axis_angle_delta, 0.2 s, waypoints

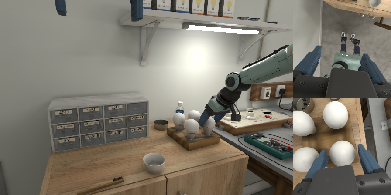R 607 -309 98, 52 2 -85, 4 -100 0, 72. L 323 167 442, 0 0 -100, 0 -100 0, 94. Camera 46 206 380, 90 -36 -25, -36 -93 1

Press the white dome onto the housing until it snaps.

right position: 0.1 0.0 1.6; rotation: 0.71 -0.70 0.05 0.1
